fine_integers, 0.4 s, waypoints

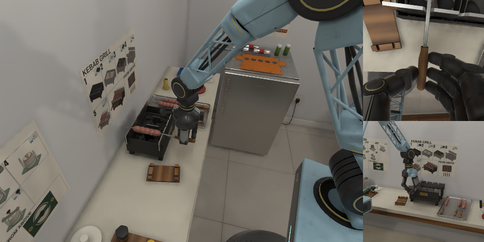R 602 -96 991, 1 -11 -99, 28 -95 11, 12, tips 0 -20 175, 30 15 178, 0 15 178, -30 14 177. Base. Camera 350 505 1658, 31 -68 -66, -89 -45 4
60202,-9627,99140,30033,4268,-96,1150,0,-1997,17503,3034,1541,17800,0,1483,17769,-3034,1365,17697,0,0,0

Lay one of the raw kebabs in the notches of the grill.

60216,-9619,98928,30030,4303,-22,0,0,133,16585,3034,52,17141,0,292,17293,-3034,563,17489,-22,1,1
